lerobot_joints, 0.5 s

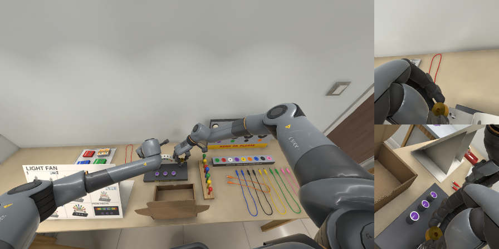R joints 79 44 -119 75 -15 33 78, 536 -54 141, -1 0 -100, -5 100 0, 17, tips 17 29 123, 25 62 125, 6 62 124, -13 42 56. L joints 48 41 -77 96 24 -87 115, 582 140 145, -1 1 -100, -75 -66 0, 17, tips 16 -29 123, 25 -62 124, 6 -62 124, -14 -42 56. Torso joints 820. Base. Camera 133 -15 782, 73 -13 -67, -17 -99 0
{"right_j1.pos": 78.6, "right_j2.pos": 43.6, "right_j3.pos": -118.6, "right_j4.pos": 74.7, "right_j5.pos": -15.2, "right_j6.pos": 33.3, "right_j7.pos": 78.5, "right_grip.pos": 17, "right_thumb_x.pos": 16.5, "right_thumb_y.pos": 29.1, "right_thumb_z.pos": 123.1, "right_index_x.pos": 24.9, "right_index_y.pos": 62.4, "right_index_z.pos": 124.6, "right_middle_x.pos": 5.6, "right_middle_y.pos": 62.2, "right_middle_z.pos": 124.1, "right_ring_x.pos": -13.5, "right_ring_y.pos": 42.0, "right_ring_z.pos": 56.4, "left_j1.pos": 48.3, "left_j2.pos": 40.7, "left_j3.pos": -77.1, "left_j4.pos": 95.8, "left_j5.pos": 24.1, "left_j6.pos": -87.0, "left_j7.pos": 114.7, "left_grip.pos": 18, "left_thumb_x.pos": 16.4, "left_thumb_y.pos": -28.8, "left_thumb_z.pos": 123.2, "left_index_x.pos": 24.9, "left_index_y.pos": -62.4, "left_index_z.pos": 124.2, "left_middle_x.pos": 5.6, "left_middle_y.pos": -62.0, "left_middle_z.pos": 124.4, "left_ring_x.pos": -13.5, "left_ring_y.pos": -42.5, "left_ring_z.pos": 56.3, "t1.pos": 819.9, "forward.pos": 0.0, "left.pos": 0.0, "turn_left.pos": 0.0}

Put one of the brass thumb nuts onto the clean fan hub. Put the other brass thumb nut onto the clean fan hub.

{"right_j1.pos": 76.9, "right_j2.pos": 30.3, "right_j3.pos": -118.7, "right_j4.pos": 49.6, "right_j5.pos": -15.6, "right_j6.pos": 59.4, "right_j7.pos": 61.7, "right_grip.pos": 2, "right_thumb_x.pos": 18.8, "right_thumb_y.pos": 49.4, "right_thumb_z.pos": 116.5, "right_index_x.pos": 23.9, "right_index_y.pos": 50.7, "right_index_z.pos": 120.8, "right_middle_x.pos": 5.6, "right_middle_y.pos": 52.6, "right_middle_z.pos": 120.3, "right_ring_x.pos": -13.3, "right_ring_y.pos": 42.0, "right_ring_z.pos": 56.3, "left_j1.pos": 48.7, "left_j2.pos": 38.3, "left_j3.pos": -76.4, "left_j4.pos": 93.1, "left_j5.pos": 24.9, "left_j6.pos": -89.0, "left_j7.pos": 116.6, "left_grip.pos": 2, "left_thumb_x.pos": 18.5, "left_thumb_y.pos": -47.8, "left_thumb_z.pos": 117.2, "left_index_x.pos": 23.9, "left_index_y.pos": -52.8, "left_index_z.pos": 120.8, "left_middle_x.pos": 5.6, "left_middle_y.pos": -52.2, "left_middle_z.pos": 120.2, "left_ring_x.pos": -13.4, "left_ring_y.pos": -42.0, "left_ring_z.pos": 56.2, "t1.pos": 820.0, "forward.pos": 0.0, "left.pos": 0.0, "turn_left.pos": 0.0}
